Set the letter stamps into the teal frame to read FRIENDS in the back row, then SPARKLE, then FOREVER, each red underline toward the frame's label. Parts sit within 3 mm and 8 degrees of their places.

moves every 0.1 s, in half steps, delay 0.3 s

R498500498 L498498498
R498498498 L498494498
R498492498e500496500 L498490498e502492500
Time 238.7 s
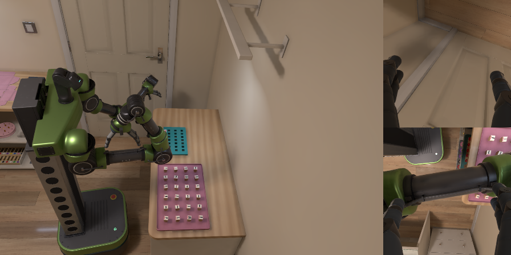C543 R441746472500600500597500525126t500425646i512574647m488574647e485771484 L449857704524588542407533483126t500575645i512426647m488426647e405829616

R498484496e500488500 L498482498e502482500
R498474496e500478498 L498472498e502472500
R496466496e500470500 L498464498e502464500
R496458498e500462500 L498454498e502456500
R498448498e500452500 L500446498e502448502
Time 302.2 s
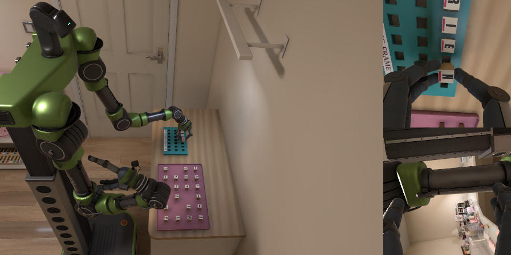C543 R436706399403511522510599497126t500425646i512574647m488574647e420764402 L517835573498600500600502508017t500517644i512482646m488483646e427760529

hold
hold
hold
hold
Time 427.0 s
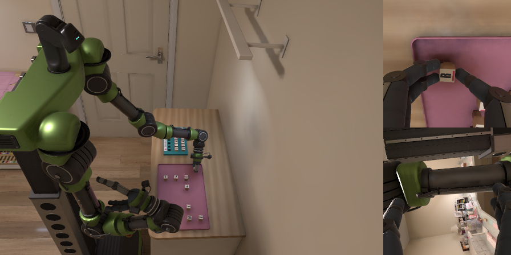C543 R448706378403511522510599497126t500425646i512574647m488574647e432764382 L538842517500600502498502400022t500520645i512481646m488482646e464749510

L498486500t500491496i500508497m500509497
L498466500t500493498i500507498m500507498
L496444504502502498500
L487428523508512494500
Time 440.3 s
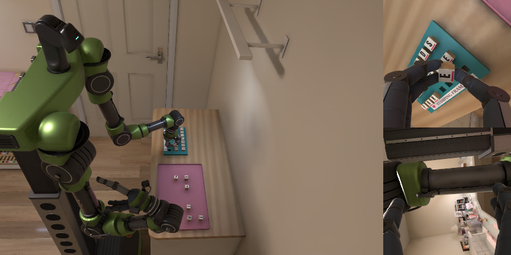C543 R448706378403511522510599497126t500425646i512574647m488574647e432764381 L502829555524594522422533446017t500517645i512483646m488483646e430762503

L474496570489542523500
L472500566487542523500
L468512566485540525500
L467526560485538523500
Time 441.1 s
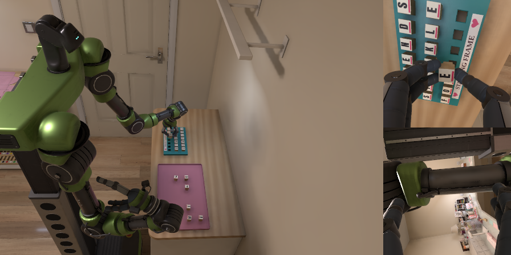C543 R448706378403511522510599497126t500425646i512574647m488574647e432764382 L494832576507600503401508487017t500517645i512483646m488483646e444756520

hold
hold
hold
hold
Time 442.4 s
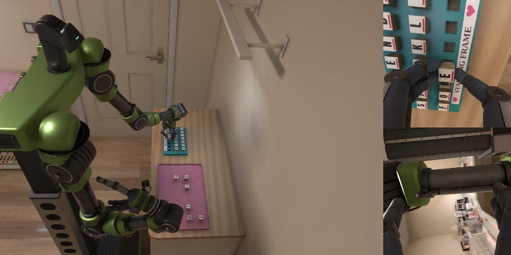C543 R448706378403511522510599497126t500425646i512574647m488574647e432764381 L493838578504600500400504492017t500517645i512483646m488483646e448753524

L498512498
L500514498
L500514498
L498514498
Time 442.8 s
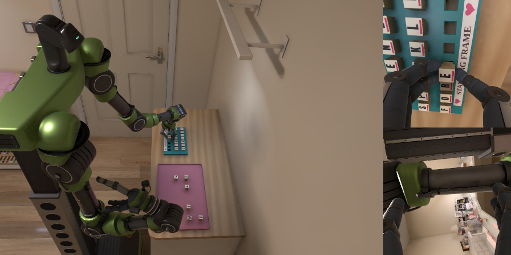C543 R448706378403511522510599497126t500425646i512574647m488574647e432764381 L493839578507600501400507496017t500517645i512483646m488484646e446754523

L498514498
L498510498
hold
hold
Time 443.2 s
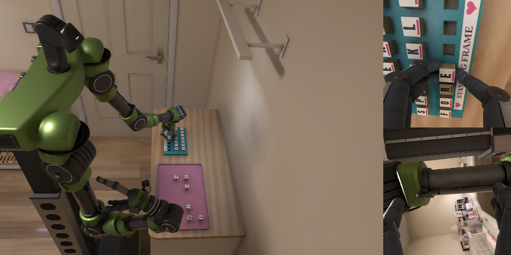C543 R448706378403511522510599497126t500425646i512574647m488574647e432764382 L493842578507600501400507496017t500518645i512483646m488484646e447753523

L498500498
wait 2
Lt500493497i500506498m500506498
L498498500t500498500i500501500m500501500
L498494500t500501500i500499500m500499500
L498486498t500503500i500498500m500498500
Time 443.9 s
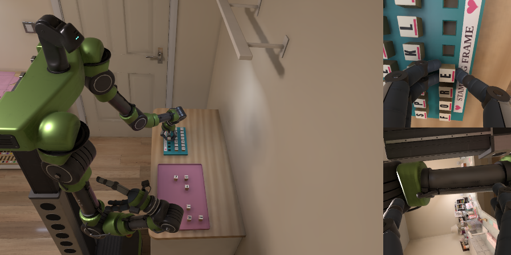C543 R448706378403511522510599497126t500425646i512574647m488574647e432764382 L493843578507600502400507496017t500517645i512483646m488484646e447753524

L498466496t500504500i500497500m500497500
L500446492502496498500t500505500i500495500m500494500
L508438471506486492500t500513500i500486500m500486500
L517442449509474483500t500514500i500486500m500486500
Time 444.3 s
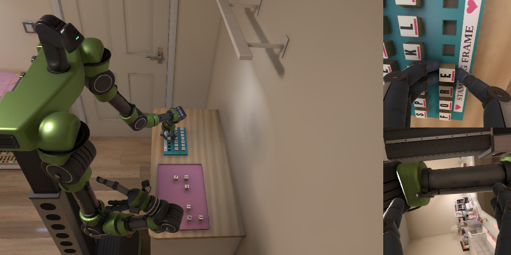C543 R448706378403511522510599497126t500425646i512574647m488574647e432764382 L493842578507600501400507496020t500519645i512481646m488482647e447753524

L524460430511464479500m500489500
L526478422511460477500
L527490418509456477500
L527498416507456478500
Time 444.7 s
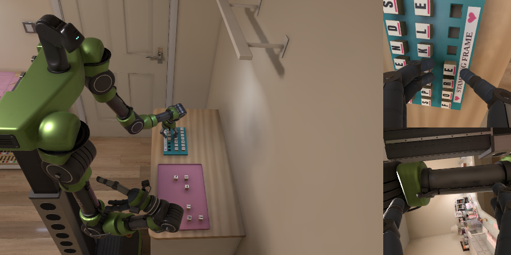C543 R448706378403511522510599497126t500425646i512574647m488574647e432764381 L494834575511599504401511491042t500530645i512471647m488471647e442757518

L525498416503454478500
L523500415501454480500
L521500415497452482500
L519500413495452486500
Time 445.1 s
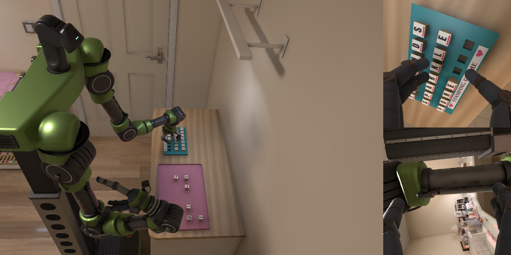C543 R448706378403511522510599497126t500425646i512574647m488574647e432764382 L499831562520597514408524469052t500536645i512466647m488466647e435761509

L517498411493450488500
L517498411491450490500
L515498411490450493500
L513498411486452495500
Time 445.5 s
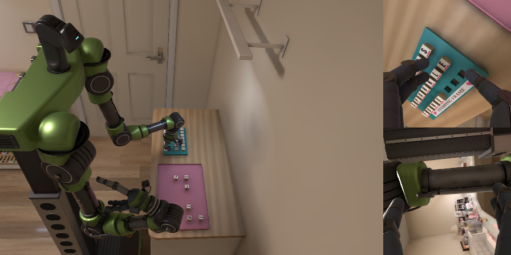C543 R448706378403511522510599497126t500425646i512574647m488574647e432764382 L503831549526594520422533446053t500536645i512466647m488466647e429763503

L511500409484452499500
L511500409482452501500
L509498409480454503500
L507498409478454505500
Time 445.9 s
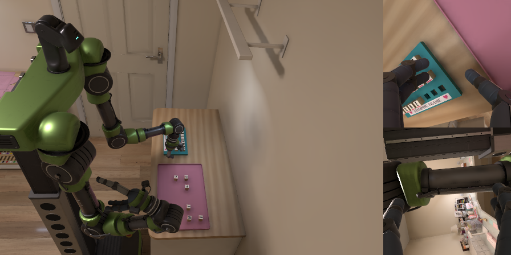C543 R448706378403511522510599497126t500425646i512574647m488574647e432764382 L506831535524594523441533426053t500536645i512466647m488466647e425763499

L505498410477456509500
L503500410477456511500
L503504412475458515500
L501510414475460515500
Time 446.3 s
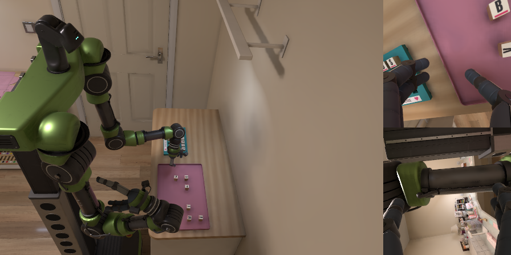C543 R448706378403511522510599497126t500425646i512574647m488574647e432764382 L508831520517597519463524410053t500536645i512466647m488466647e424764497

L500520428479468515500
L499528448485478511500
L500524468490488507500
L499514486494494502500
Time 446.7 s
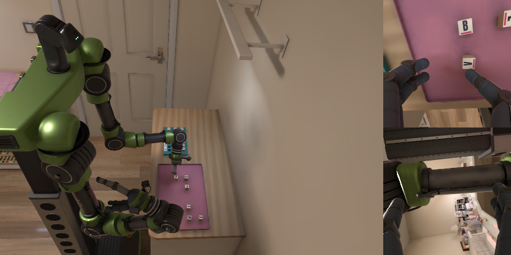C543 R448706378403511522510599497126t500425646i512574647m488574647e432764382 L508832505506599509484510402053t500536645i512466647m488466647e425764496

hold
hold
hold
hold
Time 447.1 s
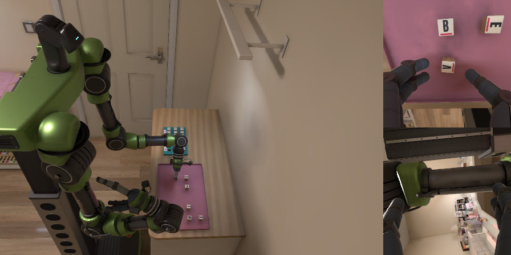C543 R448706378403511522510599497126t500425646i512574647m488574647e432764382 L509836498500600502494502400053t500536645i512466647m488466647e427763496

hold
L498512500t500492500i500508500m500508500
L496526500t500488500i500512500m500512500
L496532500t500488500i500512500m500512500
L498530500t500488500i500512500m500512500
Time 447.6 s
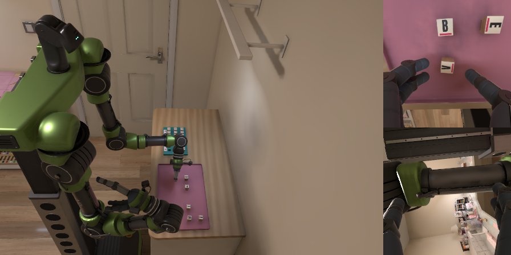C543 R448706378403511522510599497126t500425646i512574647m488574647e432764382 L508836498500600502494502400052t500536645i512466647m488466647e427763496

L498522500t500494500i500505500m500505500
L498514500t500496499i500503499m500503499
Lt500497500i500503500m500503500
L498502500t500496500i500505500m500505500
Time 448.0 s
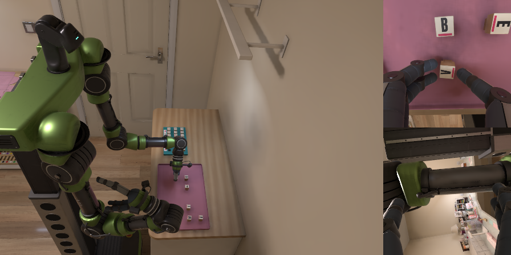C543 R448706378403511522510599497126t500425646i512574647m488574647e432764382 L508841498500600502494502400025t500521645i512479647m488480647e427763497

Lt500499500
Lt500498499i500501499m500501499
L498496500t500493497i500504498m500504498
L498488500t500488495i500507497m500507497
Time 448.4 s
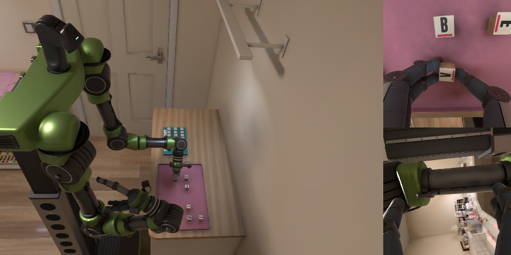C543 R448706378403511522510599497126t500425646i512574647m488574647e432764382 L508842498500600502494502400019t500519646i512482647m488483647e428763497

L498468500500500498500t500487495i500509497m500509497
L498446504502502494500t500489496
L499434516509508483500m500510497
L500432534517516475500
L503448554522524471500
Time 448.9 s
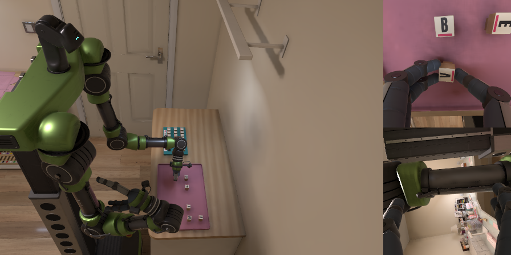C543 R448706378403511522510599497126t500425646i512574647m488574647e432764382 L508841498500600502494502400017t500517644i512482646m488483646e427763497

L506466570525530475500
L507484580527536478500
L507494586529540484500
L505498586529542488500
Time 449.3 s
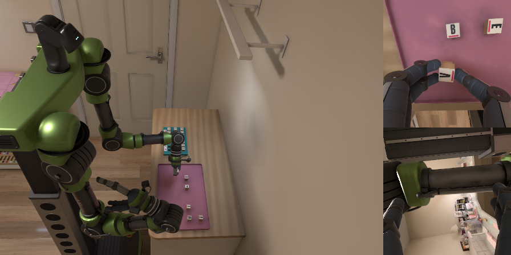C543 R448706378403511522510599497126t500425646i512574647m488574647e432764382 L509831503512599508488510401017t500517644i512482646m488483646e421764495

L501498588527542490500
L497498588528544494500
L493498589526546498500
L491500587524546501500
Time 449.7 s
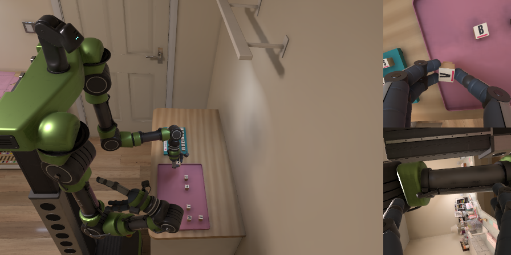C543 R448706378403511522510599497126t500425646i512574647m488574647e432764381 L510829516525595519469526408017t500517644i512482646m488483646e420764495

L489500587522546505500
L485500585520546507500
L481498585519548511500
L475498584517548513500
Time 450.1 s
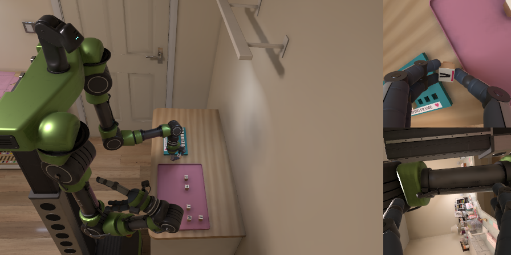C543 R448706378403511522510599497126t500425646i512574647m488574647e432764381 L510829531533591525449539423017t500517644i512482646m488483646e422764497

L473498582515548517500
L468498578511546519500
L464498576507546522500
L462498574503544524500
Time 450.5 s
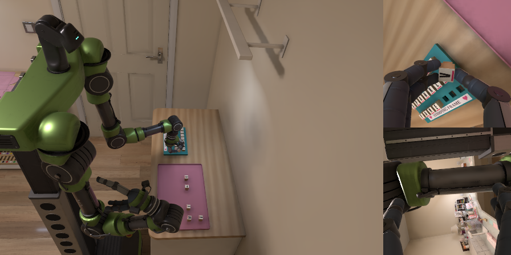C543 R448706378403511522510599497126t500425646i512574647m488574647e432764381 L508829545536590525429543444017t500517644i512482646m488483646e425763499

L458498573500544528500
L458500569496542530500
L456506563490538533500
L463518552484532535500
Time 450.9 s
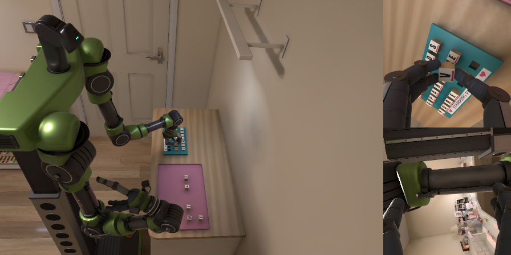C543 R448706378403511522510599497126t500425646i512574647m488574647e432764381 L502829557531593520413537467017t500517644i512482646m488483646e429763503

L470532542480524535500
L482540527482516529500
L489542513487508521500
L494530504
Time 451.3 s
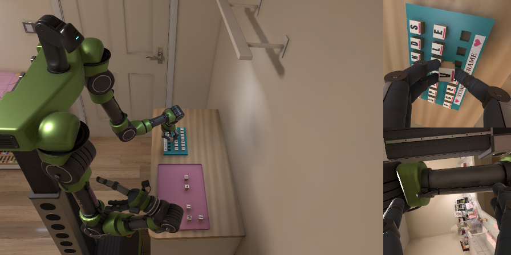C543 R448706378403511522510599497126t500425646i512574647m488574647e432764382 L496830567518598510403520486017t500517644i512482646m488483646e436760511

hold
hold
hold
hold
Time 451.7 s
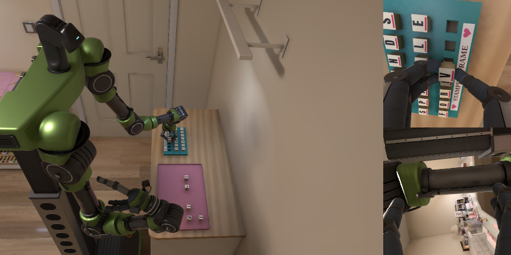C543 R448706378403511522510599497126t500425646i512574647m488574647e432764382 L493837571505600501400505492017t500517644i512482646m488483646e444756518

hold
L498500498500502498500t500491497i500510496m500510496
L500504498
L500508498500504498500
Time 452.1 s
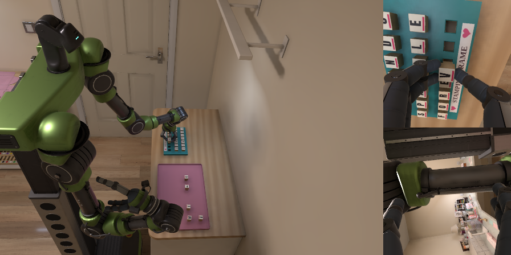C543 R448706378403511522510599497126t500425646i512574647m488574647e432764382 L493837571505600501400505492017t500517644i512482646m488483646e445756519

L498510498
L498512498500502498500
L498514500
L498514500
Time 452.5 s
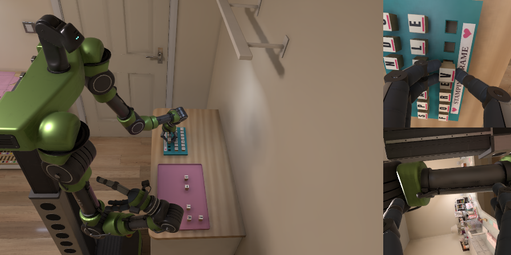C543 R448706378403511522510599497126t500425646i512574647m488574647e432764382 L493839571505600500400505493017t500517644i512483646m488483646e445756519

L498514500
L500512498
L500512498
L498510498
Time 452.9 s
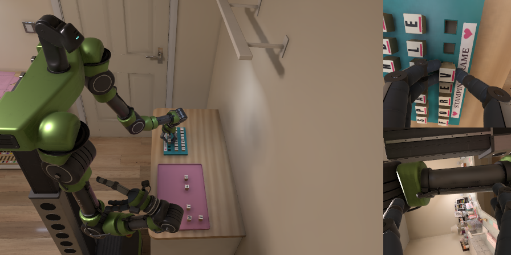C543 R448706378403511522510599497126t500425646i512574647m488574647e432764382 L493841571506600500400506494017t500517644i512483646m488484646e445755519

hold
hold
hold
hold
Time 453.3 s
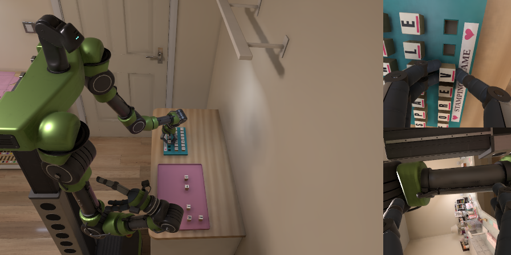C543 R448706378403511522510599497126t500425646i512574647m488574647e432764382 L493843571506600500400506494017t500517644i512483646m488484646e446755520

Li500508497m500509497
Lt500495499i500504499m500504499
L498498498t500501500i500499500m500499500
L498494498t500502500i500498500m500498500
L498488498t500503500i500497500m500497500
L500466498t500504500i500497500m500497500
L504446492502496498500t500509500i500492500m500491500
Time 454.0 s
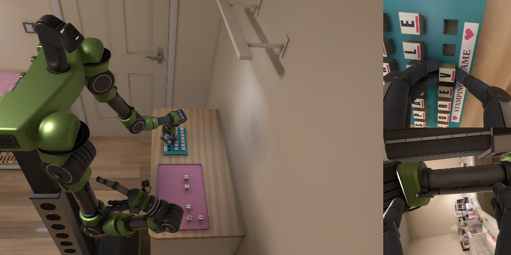C543 R448706378403511522510599497126t500425646i512574647m488574647e432764382 L493843571506600500400506494018t500518645i512482646m488483646e446755520

L516438473507488490500t500514500i500486500m500486500
L527442448511478483500m500487500
L538460430515468477500t500508500
L543476419515462475500i500496500
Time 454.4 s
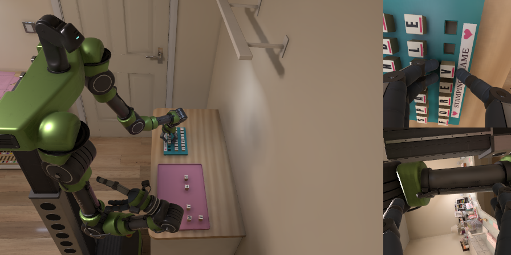C543 R448706378403511522510599497126t500425646i512574647m488574647e432764382 L494839570506600501400506493027t500523645i512478646m488479646e444756518

L543490415513460475500
L543496413509458475500
L541500413505458476500
L539500412503456478500
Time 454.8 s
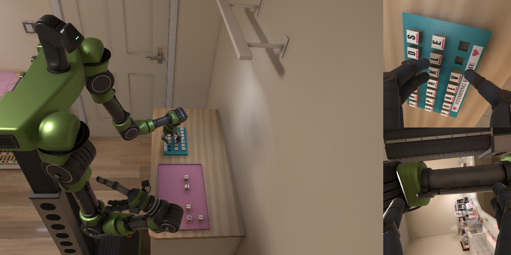C543 R448706378403511522510599497126t500425646i512574647m488574647e432764381 L499832561516598510404518479051t500534645i512466646m488466646e438760510

L539500412499454480500
L537498410497454482500
L535498410495452484500
L531500410491452486500
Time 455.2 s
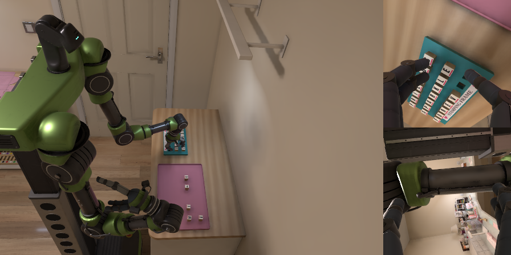C543 R448706378403511522510599497126t500425646i512574647m488574647e432764382 L507831548525595519414531459052t500535645i512466646m488466646e433762503

L531498410489452489500
L529498410487452491500
L527498410486454495500
L525500410482454497500
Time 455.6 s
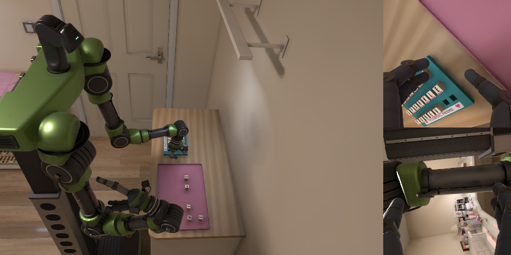C543 R448706378403511522510599497126t500425646i512574647m488574647e432764382 L513831533528593525431537438052t500535645i512466646m488466646e430763500

L525500410480454499500
L523498409478454501500
L521498409478456505500
L519498411476456507500
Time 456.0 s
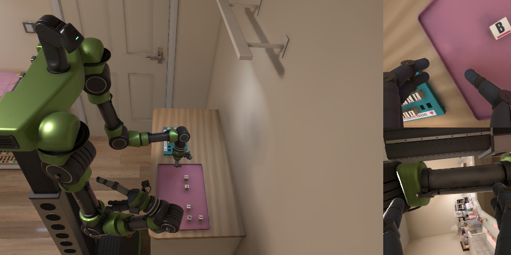C543 R448706378403511522510599497126t500425646i512574647m488574647e432764382 L518831519525594525451534420052t500535645i512466646m488466646e430763498

L517498411477458509500
L515498413475458513500
L515502413475460515500
L513510415475462515500
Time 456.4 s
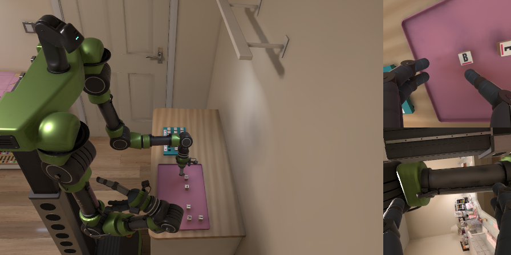C543 R448706378403511522510599497126t500425646i512574647m488574647e432764382 L522831504517597520473524407052t500535645i512466646m488466646e432762496

L510520429479470513500
L505528448483478511500
L502524472
L499514486
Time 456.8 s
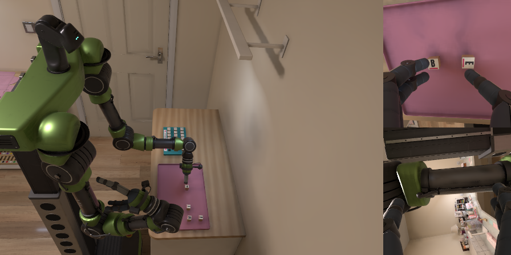C543 R448706378403511522510599497126t500425646i512574647m488574647e432764382 L524832490506599509494509401052t500535645i512466646m488466646e437761495

hold
hold
hold
L498512502500500500500t500496500i500504500m500504500
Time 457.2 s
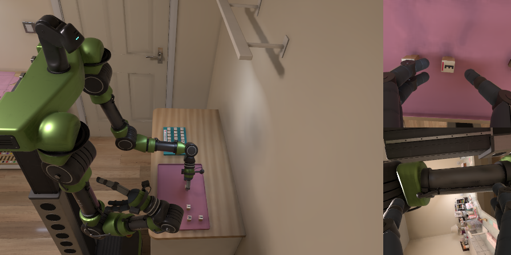C543 R448706378403511522510599497126t500425646i512574647m488574647e432764381 L525836483500600502504502400052t500535645i512466646m488466646e440761495

L498526502t500489500i500512500m500512500
L498532502t500489500
L498530502t500489500i500511500m500512500
L498522500t500489500i500511500m500512500
L498514500t500499500i500501500m500501500
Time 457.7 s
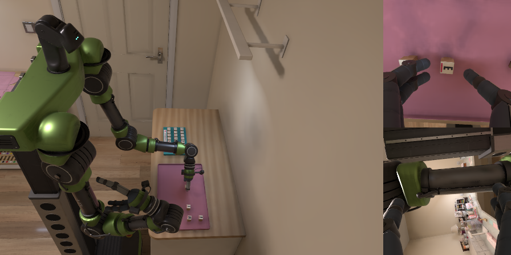C543 R448706378403511522510599497126t500425646i512574647m488574647e432764381 L525838483500600502504502400045t500531645i512469646m488469646e441761495

Lt500495499i500504499m500504499
Lt500501500i500505500m500504500
Lt500501500i500504500
Lt500501500i500499500m500499500
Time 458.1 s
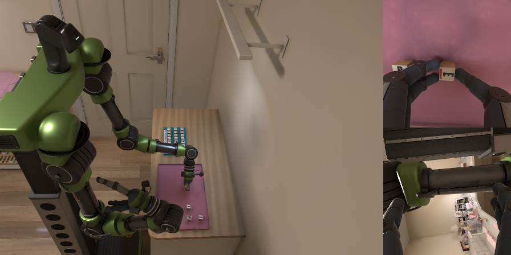C543 R448706378403511522510599497126t500425646i512574647m488574647e432764382 L525842483500600502504502400021t500519645i512481646m488482647e442760495

L498496500t500494499i500501499m500501499
L498488500t500488497i500505498m500504498
L498468500t500488496i500508497m500509497
L496446504500496500500i500509497
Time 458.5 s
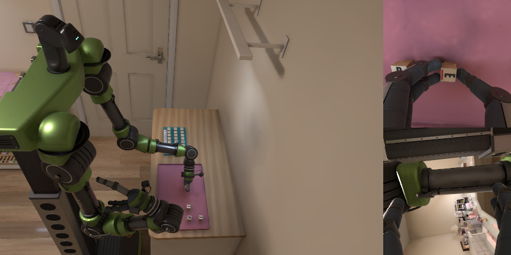C543 R448706378403511522510599497126t500425646i512574647m488574647e432764381 L525842483500600502504502400021t500521645i512483646m488484647e442760495

L491430525502486502500t500490496i500511496m500511496
L485428549502474502500i500510497
L480444569504462502500
L477468579504456502500
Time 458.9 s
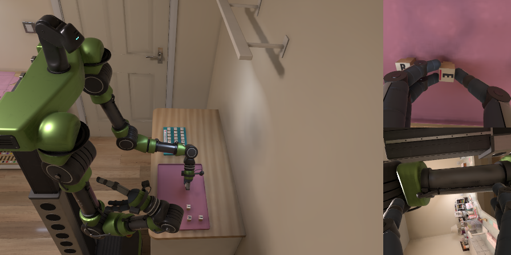C543 R448706378403511522510599497126t500425646i512574647m488574647e432764381 L525839483500600502504502400017t500517644i512482646m488483646e441761495

L475486584504452504500
L473496586504452504500
L471498586504452502500
L469500586504452502500
